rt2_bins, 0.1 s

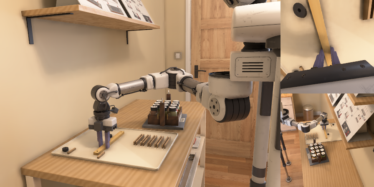R 731 -18 20, -1 0 -100, -100 0 1, 21. Base. Camera 249 817 422, 34 -92 -19, -94 -34 -4

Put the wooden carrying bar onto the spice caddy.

0 128 128 137 128 128 128 255 128 128 128
